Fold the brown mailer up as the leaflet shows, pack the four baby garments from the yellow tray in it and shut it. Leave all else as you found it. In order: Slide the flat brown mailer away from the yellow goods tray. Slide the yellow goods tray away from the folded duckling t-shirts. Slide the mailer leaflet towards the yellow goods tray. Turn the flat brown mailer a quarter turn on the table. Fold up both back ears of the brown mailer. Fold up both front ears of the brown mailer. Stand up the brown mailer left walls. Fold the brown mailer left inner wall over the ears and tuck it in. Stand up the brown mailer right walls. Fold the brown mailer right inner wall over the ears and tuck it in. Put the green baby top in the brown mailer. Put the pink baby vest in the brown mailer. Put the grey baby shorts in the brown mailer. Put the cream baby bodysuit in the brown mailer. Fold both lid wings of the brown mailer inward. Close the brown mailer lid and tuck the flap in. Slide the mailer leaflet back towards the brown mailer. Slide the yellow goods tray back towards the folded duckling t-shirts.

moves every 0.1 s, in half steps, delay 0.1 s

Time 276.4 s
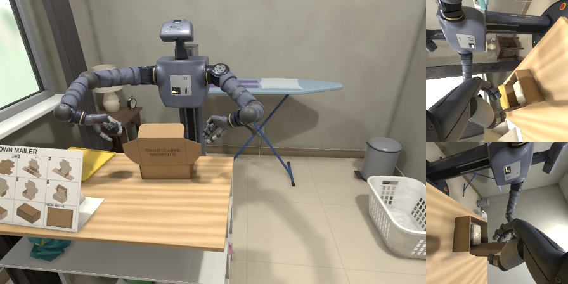C528 R390631518562572469563478575032t515523625i523570625m506570625r490540566l478539559e344586589 L494633509425563480529504404031t515476625i523430626m506430625r490460566l478461559e554625565

R509508496473476497500 L498498498494504501500
R509510496473476499500
R508510497473476499500
R506506497479482498500
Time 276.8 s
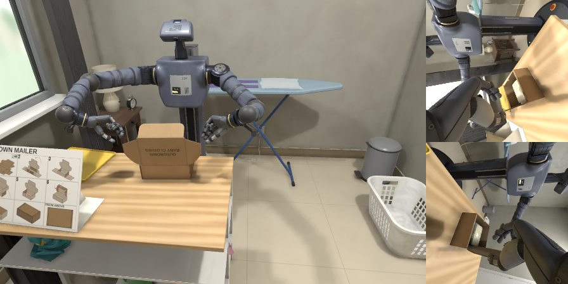C528 R392633518569564467547494588032t515523625i523570625m506570625r490540566l478539559e346588586 L493633509424561480526500403031t515476625i523430626m506430625r490460566l478461559e555623564

hold
hold
R502500500 L498502500
R511508492500498500500 L483516495498498500500
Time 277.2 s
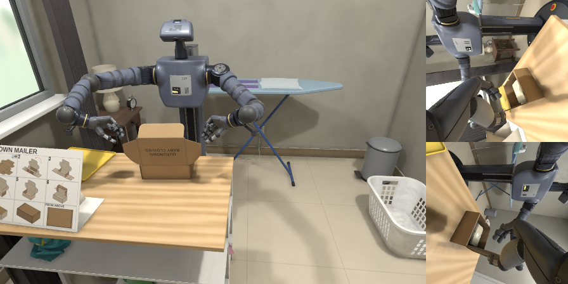C528 R393633517572561467542500591032t515523625i523570625m506570625r490540566l478539559e347588585 L493633509424561480526500403031t515476625i523430626m506430625r490460566l478461559e555623564

R522516486498498500500 L466532492496496501500
R525520481498498500500 L459538489
R525520481498498500500 L463530488
R529524482 L479516494
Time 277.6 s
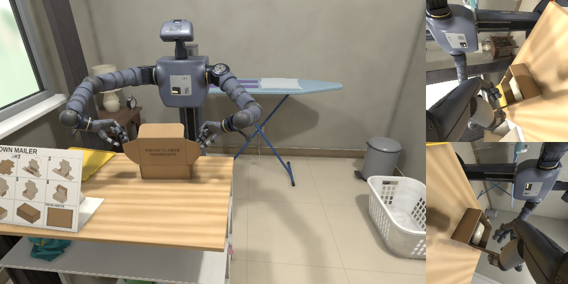C528 R397636514572561467541501591032t515523625i523570625m506570625r490540566l478539559e351590582 L486640507424561477528499404031t515476625i523430626m506430625r490460566l478461559e552626564

R532526486
R523516492
hold
L500500500
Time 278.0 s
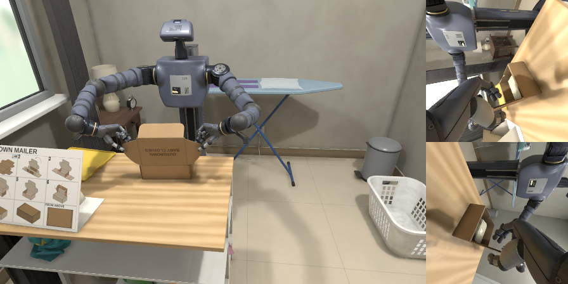C528 R403641511572561467540501591032t515523625i523570625m506570625r490540566l478539559e355593579 L485641506424561477528499404031t515476625i523430626m506430625r490460566l478461559e550626563

R498500500
Rt500505500i500496500m500496500 Lt500495500i500506500m500504500
Rt500506500i500495500 Lt500494500m500505500
Rt500506500i500495500m500495500 Lt500494500i500507500m500505500
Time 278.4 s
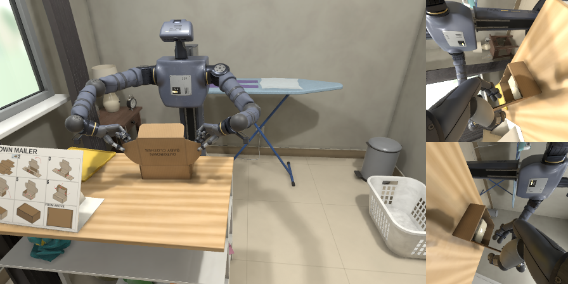C528 R403641511572561467541501591025t515527625i523567626m506567625r490540566l478539559e355593579 L484641506424561477528499404024t515473625i523435626m506433625r490460566l478461559e550626563

Rt500505500i500495500m500495500 Lt500495500i500507500m500505500
Rt500505500i500495500m500495500 Lt500495500i500507500m500505500
Rt500505500i500494500m500495500 Lt500495500i500507500m500505500
Rt500505500i500494500m500495500 Lt500495500i500507499m500505500
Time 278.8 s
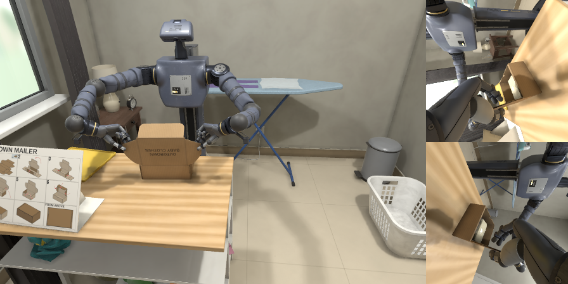C528 R403641511572561467541501591013t515533625i523561626m506561625r490540566l478539559e355593579 L484641506424561477528499404011t515467625i523443626m506439625r490460566l478461559e550626563

Rt500506500i500494500m500495500 Lt500495500i500507499m500505500
Rt500506500i500494500m500495500 Lt500494500m500505500
Rt500501499i500494499m500495500 Lt500494500m500505500
Ri500495499m500495500 Lt500499499i500500499m500505500
